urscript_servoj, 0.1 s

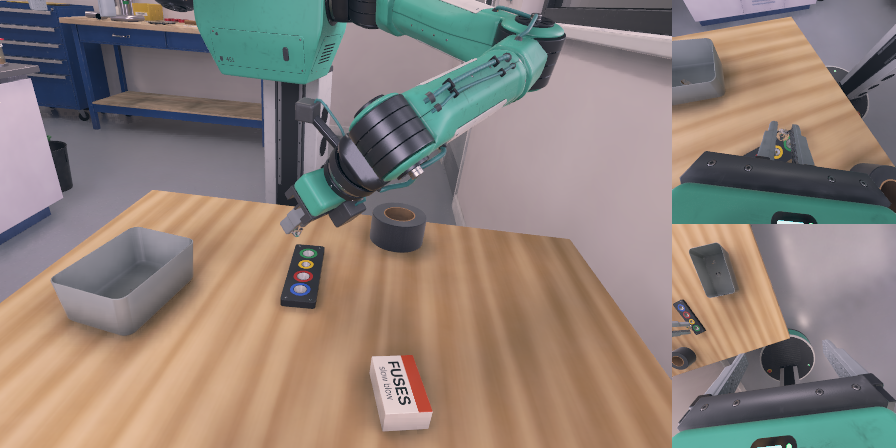R joints 108 25 -89 93 -74 97 -111, 574 -65 326, 0 0 -100, 0 -100 0, 110. L joints 73 53 -85 79 124 -80 85, 600 288 72, -26 -61 -75, -92 40 -1, 19. Torso joints 610. Camera 1092 480 353, -85 -23 -47, -29 95 6
servoj([1.8785, 0.4404, -1.5526, 1.6313, -1.2842, 1.7002, -1.9296]) # right
rq_move(0) # right
servoj([1.2786, 0.9265, -1.4827, 1.3814, 2.1640, -1.3982, 1.4832]) # left
rq_move(210) # left
set_torso([0.610])

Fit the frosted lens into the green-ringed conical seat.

servoj([1.8780, 0.4418, -1.5530, 1.6334, -1.2847, 1.6996, -1.9290]) # right
servoj([1.2281, 0.9127, -1.4855, 1.3017, 2.2179, -1.4723, 1.3201]) # left
rq_move(216) # left
